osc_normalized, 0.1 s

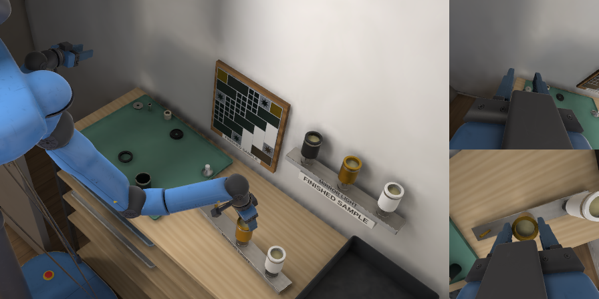R 503 -572 151, 28 -8 -96, -27 -96 0, 56. L 517 273 361, 94 12 -31, 12 -99 0, 42. Base. Camera -368 -1126 1573, 54 42 -73, 68 -73 8

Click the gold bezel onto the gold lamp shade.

[-0.003, 0.001, -0.025, 0.000, 0.000, 0.000, 0.06, 0.000, 0.000, 0.000, 0.000, 0.000, 0.000, 0.11, 0.000, 0.000, 0.000]
